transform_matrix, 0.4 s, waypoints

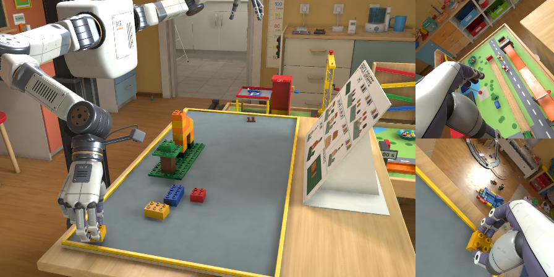R 419 -783 39, 0 0 -100, 24 -97 0, 26, tips 15 26 124, 23 67 125, 6 67 125, -10 40 59, -21 40 54. L 538 301 337, 0 0 -100, -100 0 0, 96, tips 15 12 123, 21 -106 124, 4 -106 125, -13 -107 122, -28 -104 102. Camera 807 -1339 517, -24 88 -40, 97 25 -1
right matrix: 0.972 0.235 0.003 0.419 0.235 -0.972 -0.003 -0.783 0.003 0.004 -1.000 0.039; gripper: 0.026; thumb: 0.015 0.026 0.124; index: 0.023 0.067 0.125; middle: 0.006 0.067 0.125; ring: -0.010 0.040 0.059; little: -0.021 0.040 0.054
left matrix: 0.000 -1.000 -0.001 0.538 -1.000 0.000 0.000 0.301 0.000 0.001 -1.000 0.337; gripper: 0.096; thumb: 0.015 0.012 0.123; index: 0.021 -0.106 0.124; middle: 0.004 -0.106 0.125; ring: -0.013 -0.107 0.122; little: -0.028 -0.104 0.102

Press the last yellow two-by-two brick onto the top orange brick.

right matrix: 0.907 0.422 0.005 0.425 0.422 -0.907 -0.001 -0.705 0.004 0.003 -1.000 0.098; gripper: 0.011; thumb: 0.018 0.057 0.112; index: 0.021 0.051 0.120; middle: 0.005 0.052 0.119; ring: -0.011 0.042 0.057; little: -0.021 0.042 0.051
